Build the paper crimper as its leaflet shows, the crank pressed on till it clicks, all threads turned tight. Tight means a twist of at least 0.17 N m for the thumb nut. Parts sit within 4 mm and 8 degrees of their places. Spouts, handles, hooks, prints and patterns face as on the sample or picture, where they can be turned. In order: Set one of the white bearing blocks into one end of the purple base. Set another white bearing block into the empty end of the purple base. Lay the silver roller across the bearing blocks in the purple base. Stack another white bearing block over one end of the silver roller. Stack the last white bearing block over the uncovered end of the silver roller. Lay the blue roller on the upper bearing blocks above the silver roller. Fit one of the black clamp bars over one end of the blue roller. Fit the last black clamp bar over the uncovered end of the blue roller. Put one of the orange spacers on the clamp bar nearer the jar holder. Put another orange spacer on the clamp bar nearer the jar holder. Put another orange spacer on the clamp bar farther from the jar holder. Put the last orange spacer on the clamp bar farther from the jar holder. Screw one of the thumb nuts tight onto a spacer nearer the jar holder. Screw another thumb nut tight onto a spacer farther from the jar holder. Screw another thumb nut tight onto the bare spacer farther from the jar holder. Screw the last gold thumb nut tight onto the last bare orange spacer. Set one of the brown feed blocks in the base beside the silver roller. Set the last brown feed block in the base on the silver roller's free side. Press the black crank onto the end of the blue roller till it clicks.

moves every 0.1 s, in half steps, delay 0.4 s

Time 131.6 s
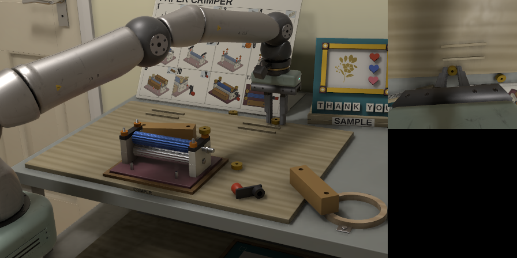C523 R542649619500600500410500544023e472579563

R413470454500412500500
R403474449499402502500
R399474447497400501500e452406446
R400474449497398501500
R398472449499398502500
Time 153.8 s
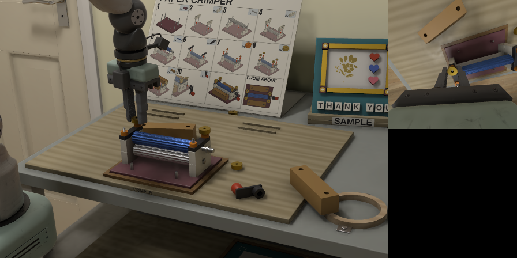C523 R462627578500600500577500436024e412507534

R500500500500456500500
R500500500500414500500
R501500498501400498500
R500500500501398498500
R500500500500396500500
R500500500500396500500
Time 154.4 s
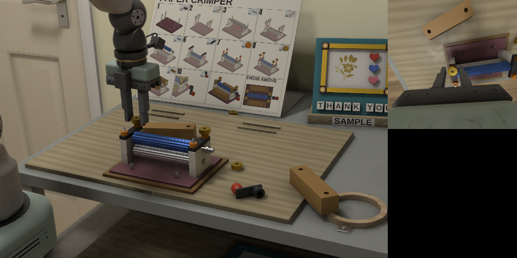C523 R462628578500600500589500455030e413507534

R500500500500398500500
R500500500500406500500
R500500500500440500500
R500500500
hold
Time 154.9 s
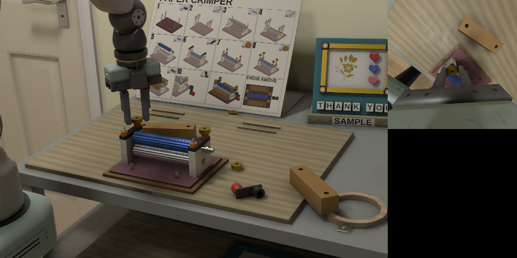C523 R462627578500600500587500549030e415507531

hold
R501500498500500500488
hold
R500500500
hold
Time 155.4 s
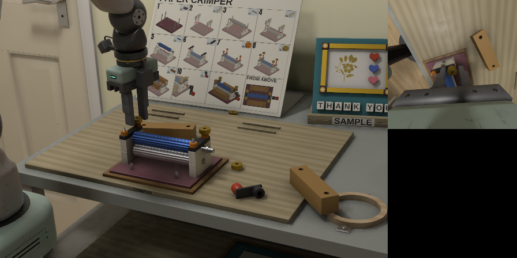C523 R462628578500600500564500577030e416507530

R500500500500506500500
R500500500500534500495
R500500500500562500500
R499500502500574500500
R500500500500580500500
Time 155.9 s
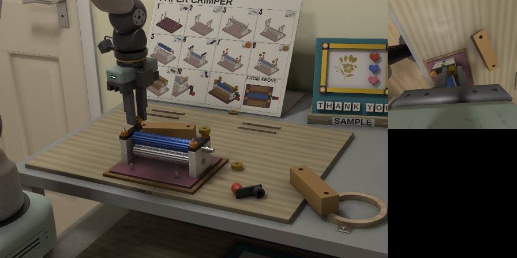C523 R462628578500600500564500577023e416507530

R500500500500582500500
R500500500500580500500
R500500500500568500500
R500500500500554500500
R500500500500536500500
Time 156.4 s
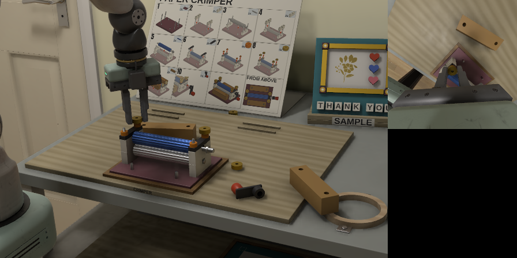C523 R462628578500600500596500527024e415507531

R500500500500522500500
R500500500500512500500
hold
hold
R500500500500502500510
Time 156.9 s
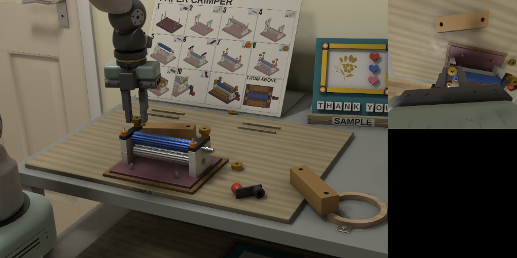C523 R462628578500600500598500478023e413507533

R500500500500502500508
hold
hold
hold
hold
R504478502500498500500
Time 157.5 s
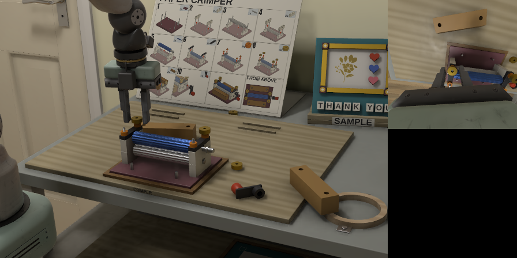C523 R462628578500600500597500475033e413507533

R509456509500488500500
R531462535500454500500
R554482564500420500505
R566506580500402500500
R568522581500394500500
R571530582500392500500
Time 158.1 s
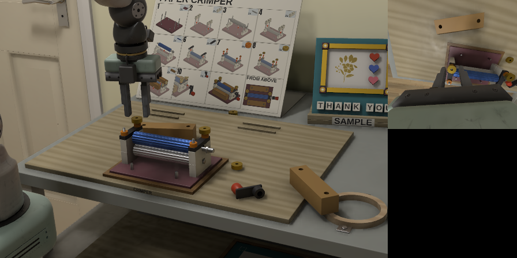C523 R463623578500600500598500478031e412506531

R571532582500394500500e577554551
R568530583501394498500
R571532582503394499500
R568532583502394501500
R569530582501394498500
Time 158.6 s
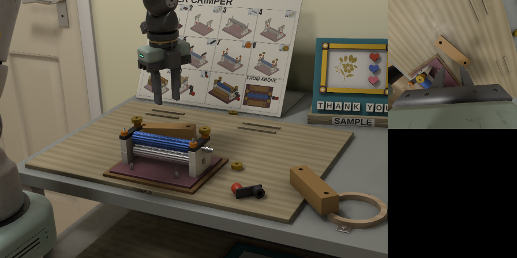C523 R480624599500600500577501563036e426516546

R569530582501392498500
R569530582501394498500
R562530573503408499500
R554528564503418499500
R543528551501434498500
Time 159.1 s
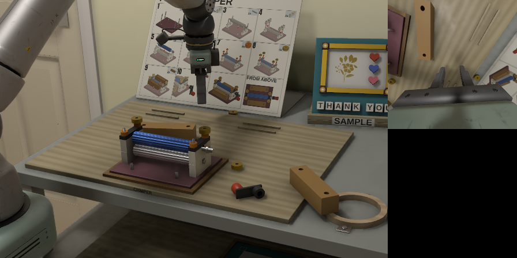C523 R499633622500600499487500599036e447536559

R530530537501454498500
R516520520501474498500
R507508508501490498500
hold
hold
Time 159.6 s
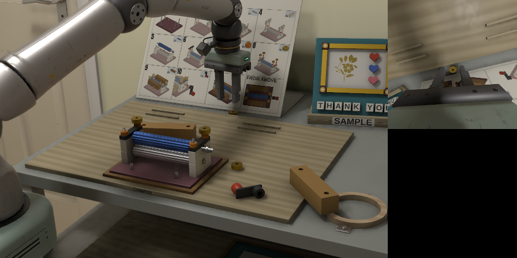C523 R514640639499600500421500561036e461566570

hold
R500514500500484500500
R500530500500470500500
R502534501500468500500
R499528502500472500500
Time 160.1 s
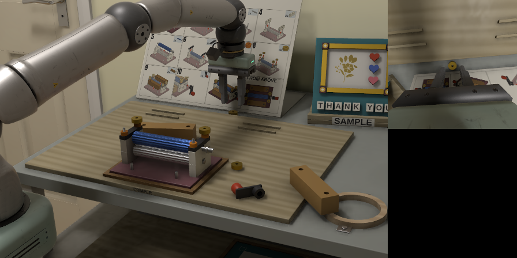C523 R517644643500600500412500547036e462574572

R499520502500482500500
R500512500
hold
hold
hold
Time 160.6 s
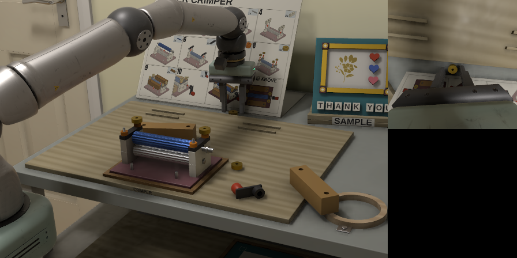C523 R517650643500600500403500526036e462577572

R500500500500500500482
hold
hold
hold
hold
hold
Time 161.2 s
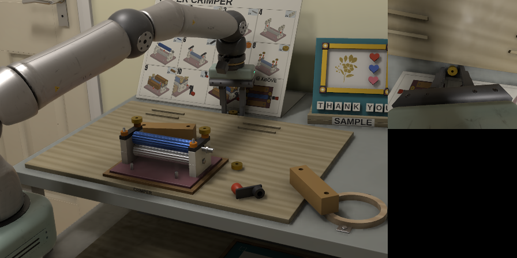C523 R517652643500600500403500523036e463577572

R498480499
R496460495500494500500
R481452476500476500500
R465456456500456500500
R452456437500440500500
R439464425499424502500
R431470414499416502500e487394415
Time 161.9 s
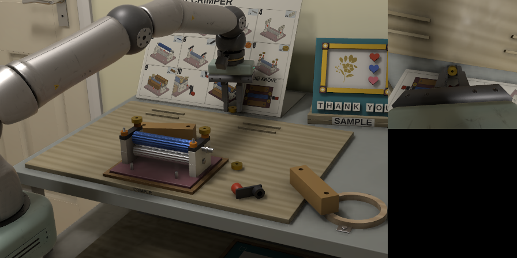C523 R517647642500600500402500521022e462574572

R428470410500412500500e485404412
R428470410500410500500e479416413
R426470411497410501500e475426418
R428472410497412501500
R428470410499412502500
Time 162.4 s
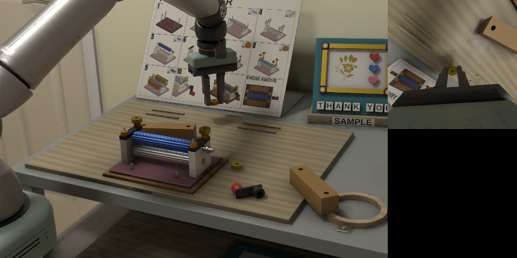C523 R503637625500600501408501462022e459542554

R428470410499410502500
R430470411497410501500
R430472411499412502500
R429472413499412502500
R431476414499414502500
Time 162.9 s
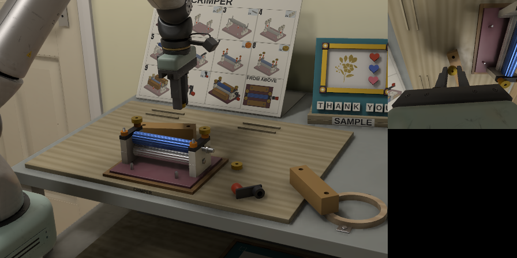C523 R484628600501600501468501405022e451521530

R434488420499420502500
R449502435499436502500
R470516463499462502500e479494484
R487520486499482502500e516504488
R497512496
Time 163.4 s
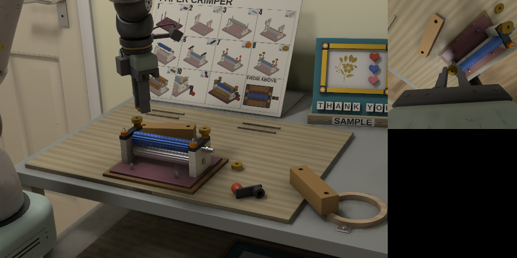C523 R464621576501600500550500414022e432508511

hold
hold
hold
R500506500
R500512500
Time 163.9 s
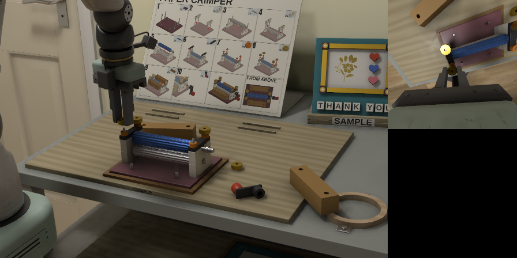C523 R456623566500600500576500435022e425505506

R500514500
R500514500
R500510500
R500506500500508500500
R500504500500544500500
R500504500500584500500
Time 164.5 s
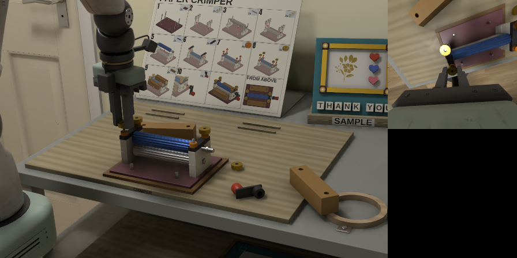C523 R456626566500600500576500435022e427506506

R500504500500604500500
R500504500500608500500
R500504500500608500500
R500504500500608500500
R500504500500608500500
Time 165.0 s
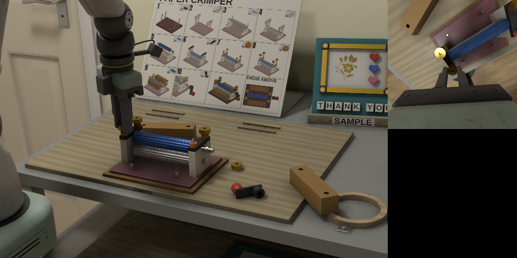C523 R456627566500600500551500414022e426505509

R501504498500608500500
R501504498499608502500
R501504498499608502500
R501502498500608500500
R501502498500606500500
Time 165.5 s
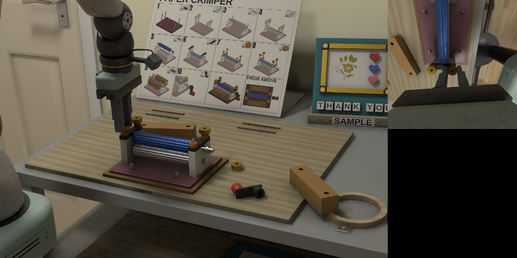C523 R456627567500600500463500407022e421504513

R501502498499606502500
R501502498499608502500
R500502500499608502500
R500502500499608502500
R500502500499608502500
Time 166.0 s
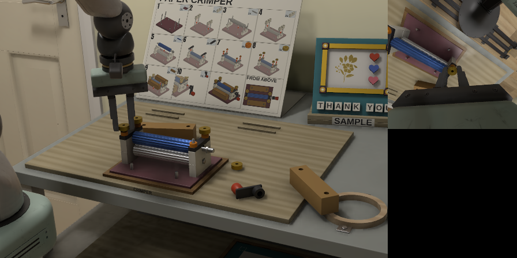C523 R456627567500600500400500492022e419504515

R500502500500608500500
R500502500500606500500
R500502500500606500500e504502500
R500502500500608500500
R500502500500606500500
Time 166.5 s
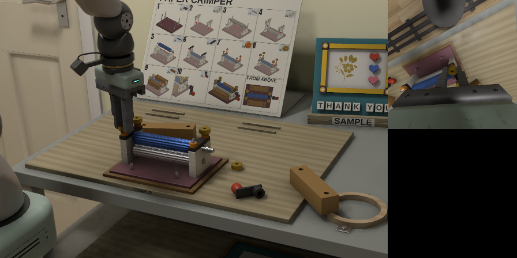C523 R456627567500600500441500581022e417504516

R500502500500606500500
R500502500500608500500
R500502500500608500500
R500502500502606501500
R500502500502606501500
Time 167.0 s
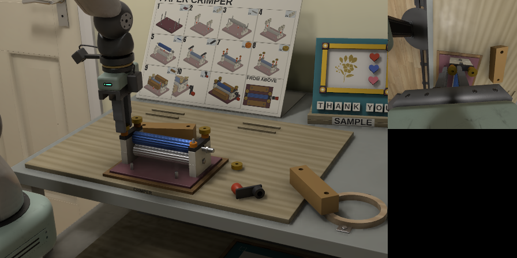C523 R456627566500600500528500596022e416504517

R500502500500606500500
R500502500500606500500
R500502500500600500500
R500502500499562502500
R500502500499522502500
